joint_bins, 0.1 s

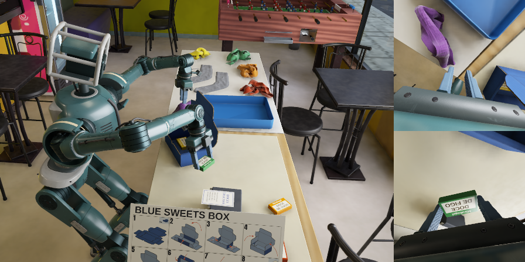R joints 115 17 -110 88 -81 82 98, 520 -70 118, 23 -13 -96, 51 86 0, 76. L joints 86 82 -66 112 100 -110 63, 355 398 137, -5 -3 -100, 51 -86 0, 26. Torso joints 267. Base. Camera 626 -1171 964, -10 84 -54, 99 14 3

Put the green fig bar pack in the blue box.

127 115 130 122 132 132 146 169 128 128 128 128 128 128 128 60 128 128 128 128
